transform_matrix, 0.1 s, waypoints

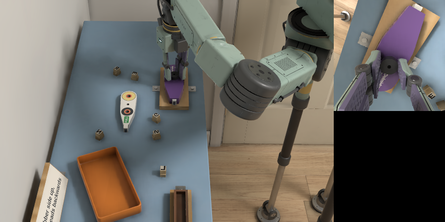R 534 -149 57, 0 0 -100, 99 15 0, 25. Camera 858 862 914, -21 -70 -69, -96 28 0
matrix: -0.154 0.988 0.000 0.534 0.988 0.154 -0.003 -0.149 -0.003 0.000 -1.000 0.057; gripper: 0.025

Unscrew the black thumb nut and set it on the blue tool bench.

matrix: -0.594 0.805 0.001 0.535 0.805 0.594 -0.003 -0.149 -0.003 -0.001 -1.000 0.057; gripper: 0.020
